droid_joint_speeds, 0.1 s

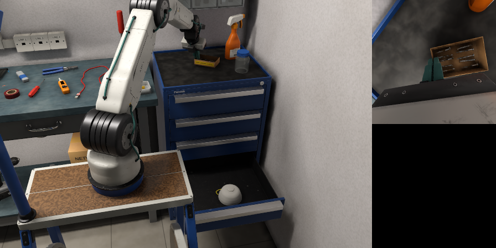R joints 31 46 72 -4 36 7, 949 -464 592, 36 -26 -90, -58 -82 0, 2. Camera -590 -104 1258, 81 -16 -57, -20 -98 -1

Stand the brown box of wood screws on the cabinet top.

[0.00, 0.02, 0.00, 0.00, -0.02, 0.00, 1.00]
